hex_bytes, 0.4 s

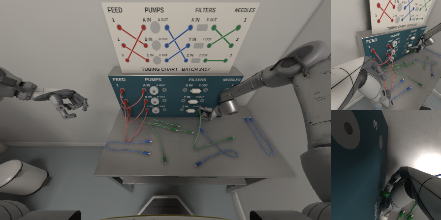R 248 597 560, -78 27 56, 26 96 -10, 7, tips 17 34 121, 19 67 123, 7 48 68, -11 46 61. L -356 343 310, 49 81 -33, -34 -17 -92, 16, tips 16 -28 122, 18 -74 123, 7 -47 80, -11 -43 72. Base. Head 0 46. Camera 685, 0 72 69, 100 0 0

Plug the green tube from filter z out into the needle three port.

7FC8067E7800800800D537F97D08087F38308028007FA8758017E8865800800800800800800D75800800800800800800800800800800800800800800800800800
